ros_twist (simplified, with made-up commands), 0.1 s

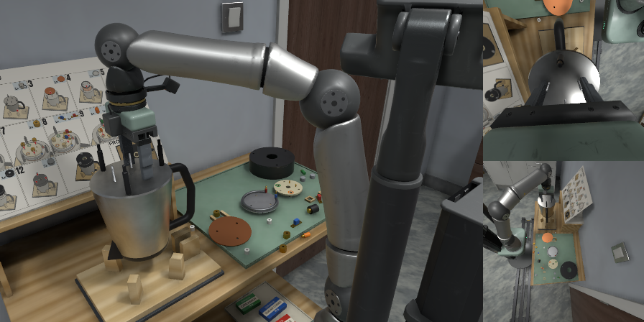R 387 263 285, 0 -1 -100, -100 -3 0, 66. Base. Camera -243 508 620, 70 -56 -45, -63 -78 0

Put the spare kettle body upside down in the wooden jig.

twist: {linear: {x: -0.005, y: 0.007, z: -0.027}, angular: {x: 0.00, y: 0.00, z: 0.00}}
gripper: {position: 0.056}
cmd_vel: {linear: {x: 0.000, y: 0.000}, angular: {z: 0.00}}
